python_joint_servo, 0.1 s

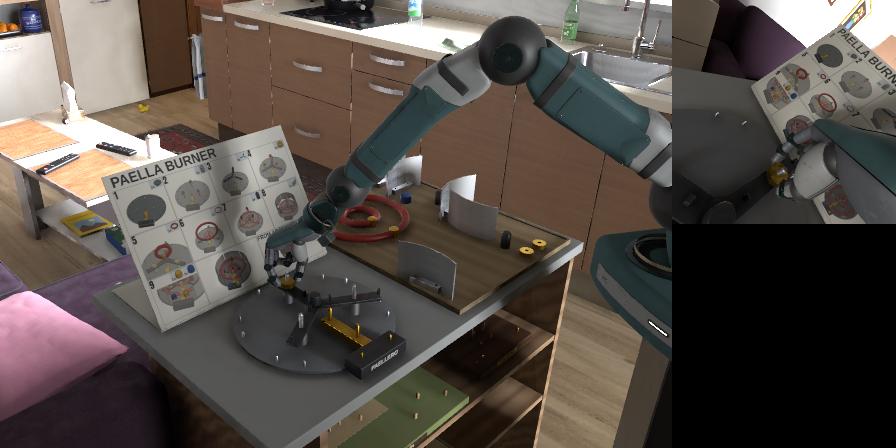R joints 33 50 92 1 0, 611 -337 63, 0 0 -100, 84 -54 0, 6, tips 1 33 124, 26 62 125, 6 45 69. Torso joints 653. Base. Camera 778 742 751, -21 -86 -46, -97 23 1
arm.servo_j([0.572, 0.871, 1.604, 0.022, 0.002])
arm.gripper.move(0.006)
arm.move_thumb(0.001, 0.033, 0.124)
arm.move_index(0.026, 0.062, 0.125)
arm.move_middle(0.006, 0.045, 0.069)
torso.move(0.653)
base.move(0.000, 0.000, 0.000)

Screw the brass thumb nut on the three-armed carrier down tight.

arm.servo_j([0.574, 0.870, 1.605, 0.023, 0.002])
arm.gripper.move(0.000)
arm.move_thumb(0.018, 0.043, 0.121)
arm.move_index(0.019, 0.052, 0.121)
